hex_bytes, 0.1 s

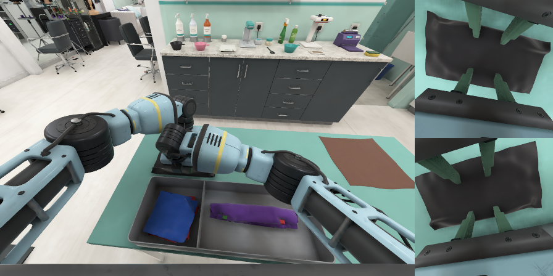R -93 502 315, 2 99 17, 99 0 -10, 43. L -90 504 400, -2 97 -26, -99 1 10, 48. Base. Head 0 46. Camera 1347, 0 72 70, 100 0 0

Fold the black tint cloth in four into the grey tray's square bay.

8008008008008008009BA80080080080B7FF811905800800800800800
